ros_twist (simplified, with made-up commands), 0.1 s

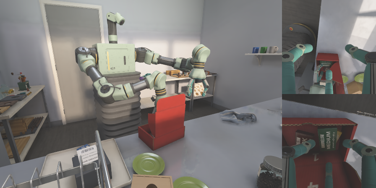R 498 127 875, 16 14 -98, 43 88 19, 72, tips 0 -44 147, 39 22 147, -38 22 146. L 504 337 1003, -1 -9 -100, 81 58 -6, 85, tips 0 50 147, 44 -25 146, -43 -25 147. Base. Camera 1069 -345 1238, -84 46 -27, 48 87 -2

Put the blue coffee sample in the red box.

right_twist: {linear: {x: -0.057, y: -0.127, z: 0.012}, angular: {x: -0.03, y: 0.02, z: 0.09}}
right_gripper: {position: 0.072}
right_thumb: {thumb_x: 0.000, thumb_y: 0.000, thumb_z: 0.000}
right_index: {index_x: 0.000, index_y: 0.000, index_z: 0.000}
right_middle: {middle_x: 0.000, middle_y: 0.000, middle_z: 0.000}
left_twist: {linear: {x: 0.000, y: 0.000, z: 0.000}, angular: {x: 0.00, y: 0.00, z: 0.00}}
left_gripper: {position: 0.085}
left_thumb: {thumb_x: 0.000, thumb_y: 0.000, thumb_z: 0.000}
left_index: {index_x: 0.000, index_y: 0.000, index_z: 0.000}
left_middle: {middle_x: 0.000, middle_y: 0.000, middle_z: 0.000}
cmd_vel: {linear: {x: 0.000, y: 0.000}, angular: {z: 0.00}}
